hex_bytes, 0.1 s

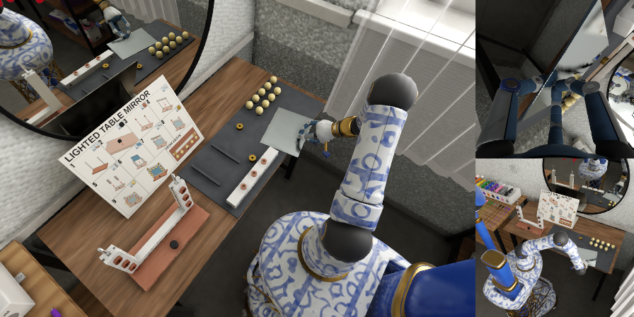R 264 889 636, -66 68 32, -61 -73 30, 7, tips 0 -18 144, 5 6 139, -5 6 140. Base. Camera 905, 0 86 51, 100 0 0

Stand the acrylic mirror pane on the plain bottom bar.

8018347D5800800800F9B800800800800800800800800800800800800
